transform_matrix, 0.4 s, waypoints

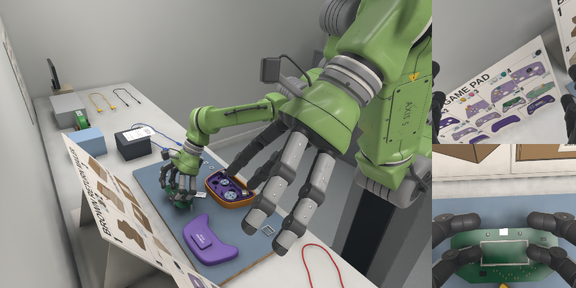R 639 -74 54, 47 16 -87, 33 -94 0, 41, tips 18 -28 131, 18 29 131, -18 30 131, -18 -30 131. L 554 361 401, 64 12 -76, -16 -94 -29, 126, tips 18 74 147, 18 -74 147, -18 -74 147, -18 74 147. Base. Camera 654 596 622, -19 -84 -51, -98 22 0
right matrix: 0.815 0.335 0.472 0.639 0.292 -0.942 0.164 -0.074 0.500 0.004 -0.866 0.054; gripper: 0.041; thumb: 0.018 -0.028 0.131; index: 0.018 0.029 0.131; middle: -0.018 0.030 0.131; ring: -0.018 -0.030 0.131
left matrix: 0.751 -0.161 0.641 0.554 -0.306 -0.944 0.122 0.361 0.585 -0.287 -0.758 0.401; gripper: 0.126; thumb: 0.018 0.074 0.147; index: 0.018 -0.074 0.147; middle: -0.018 -0.074 0.147; ring: -0.018 0.074 0.147
base: 0.000 0.000 0.000

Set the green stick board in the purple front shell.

right matrix: 0.816 0.336 0.470 0.637 0.293 -0.942 0.164 -0.074 0.498 0.004 -0.867 0.076; thumb: 0.018 -0.029 0.131; middle: -0.018 0.024 0.130; ring: -0.018 -0.024 0.131
left matrix: 0.751 -0.161 0.640 0.554 -0.306 -0.944 0.122 0.361 0.585 -0.288 -0.758 0.401
